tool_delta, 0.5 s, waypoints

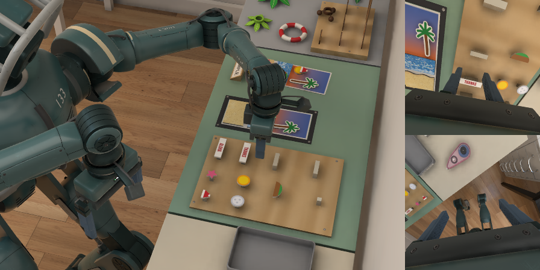R -172 975 708, 0 100 0, -60 0 -80, 110. L 121 1181 1035, -1 100 0, -22 0 -97, 45. Base. Camera 1234, -1 74 67, 100 2 0

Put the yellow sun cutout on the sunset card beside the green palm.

R500500500 L474585504500500503500 B500500500
